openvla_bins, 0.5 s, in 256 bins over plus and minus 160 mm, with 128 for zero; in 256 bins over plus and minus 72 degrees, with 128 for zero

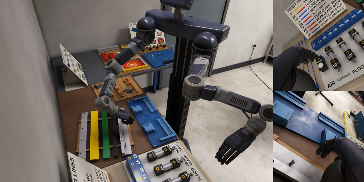R -82 207 1292, 1 80 60, 99 -11 13, 66, tips 15 6 125, 24 88 126, 6 88 125, -10 40 66, -22 39 60. L 402 268 870, 1 80 60, 91 -25 32, 96, tips 15 12 123, 21 -106 124, 4 -106 125, -13 -107 122, -28 -104 102. Base. Camera 1014, -1 -80 -60

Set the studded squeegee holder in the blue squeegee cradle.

125 139 136 128 128 128 177 128 128 128 128 128 128 128 128 128 128 128 128 128 128 128 128 128 128 128 128 128 255 128 128 128 128 128 128 128 128 128 128 128 128 128 128 128 128 128 128
